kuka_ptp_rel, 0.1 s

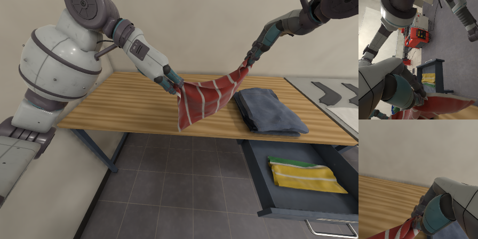R joints -12 121 55 114 81 -50 76, 760 -230 1167, 16 35 -92, 98 -17 10, 0, tips 20 43 154, 31 60 154, 6 64 156. L joints 91 42 -32 120 110 -84 -76, 589 58 1127, 44 -46 -77, 72 69 0, 0, tips 21 -51 154, 35 -63 155, 5 -63 155. Torso joints 376. Base. Head 5 45. Camera 235 7 1328, 70 6 -71, 9 -100 0

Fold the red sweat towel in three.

R: PTP_REL {A1 -0.24, A2 0.20, A3 0.02, A4 -0.36, A5 -0.07, A6 0.47, A7 -0.29}
L: PTP_REL {A1 0.10, A2 -0.11, A3 -0.16, A4 0.22, A5 -0.44, A6 0.26, A7 0.59}
